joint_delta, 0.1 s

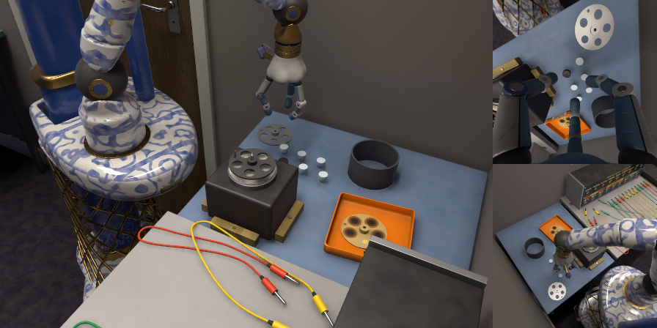R joints -60 19 -4 111 1 51 -2, 290 343 913, 0 -1 -100, 54 84 -1, 48, tips 0 -39 147, 24 14 147, -25 15 147. Torso joints 475. Base. Camera 921 -311 1516, -58 49 -65, 65 76 -1

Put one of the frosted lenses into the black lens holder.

R490544501516511435548487t500512500i495497500m505497500 B500500500
